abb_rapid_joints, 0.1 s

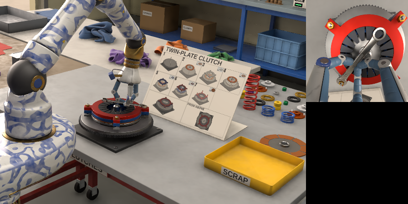R joints 0 41 6 94 -3 56 -48, 515 38 115, -19 0 -98, 56 82 -11, 6, tips 0 -18 134, 5 6 132, -5 5 132. Torso joints 594. Base. Camera -721 -1141 822, 71 60 -37, 66 -75 6
MoveAbsJ [-0.2,41.0,5.7,93.9,-3.4,56.0,-47.9], vmax, fine, tool0;
g_MoveTo 6.1;
Set_thumb [0.0,-18.0,133.6];
Set_index [5.1,6.0,131.9];
Set_middle [-5.3,5.1,132.3];
Set_torso [593.6];
Set_base [0.0,0.0,0.0];

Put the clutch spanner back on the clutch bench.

MoveAbsJ [0.3,39.0,6.1,94.3,-3.7,57.4,-49.1], vmax, fine, tool0;
g_MoveTo 0.0;
Set_thumb [0.0,-5.6,125.1];
Set_index [-4.9,-3.0,122.4];
Set_middle [5.7,-4.4,121.8];
Set_base [-0.2,0.1,0.0];
